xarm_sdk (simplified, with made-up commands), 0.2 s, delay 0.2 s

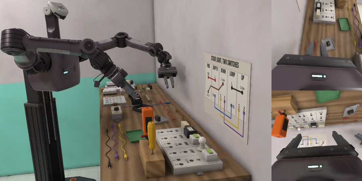R 609 -183 250, 59 31 -74, -47 88 0, 110. L 666 234 189, 34 -61 -72, -87 -48 0, 22. Base. Camera 1088 -1279 546, -38 89 -23, 92 38 -5
right.set_servo_cartesian([608.8, -183.1, 249.9, -179.7, 42.0, -151.7])
right.set_gripper_position(850)
left.set_servo_cartesian([666.2, 233.9, 189.4, -179.9, -44.2, -61.1])
left.set_gripper_position(172)
base.move(0.0, 0.0, 0.0)

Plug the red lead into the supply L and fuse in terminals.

right.set_servo_cartesian([608.7, -184.1, 249.9, -179.7, 42.0, -151.8])
left.set_servo_cartesian([665.9, 233.4, 179.5, -179.9, -44.2, -61.1])
base.move(-0.1, -0.1, 0.0)
